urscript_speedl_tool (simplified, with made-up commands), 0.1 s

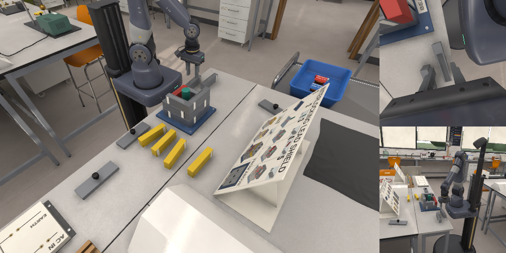R -1 565 921, -1 100 -1, -82 0 57, 40. Base. Camera 644, -2 72 70, 100 3 0

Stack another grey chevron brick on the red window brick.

speedl(in_tool([0.001, 0.002, 0.021, 0.00, 0.00, 0.00]), a=5)
rq_move(163)
set_base([0.000, 0.000, 0.00])
